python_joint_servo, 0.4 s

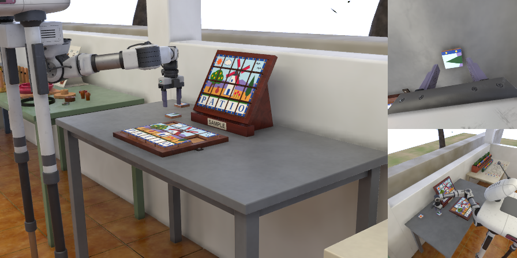R joints 50 96 -94 99 -84 85 -42, 762 -4 63, 0 0 -100, 100 2 0, 65. Torso joints 596. Base. Camera -465 -1823 512, 58 78 -25, 80 -60 -3
arm.servo_j([0.867, 1.680, -1.639, 1.724, -1.471, 1.488, -0.742])
arm.gripper.move(0.065)
torso.move(0.596)
base.move(0.000, 0.000, 0.000)

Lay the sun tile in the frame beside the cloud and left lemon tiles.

arm.servo_j([0.577, 1.663, -1.654, 1.381, -1.469, 1.503, -0.802])
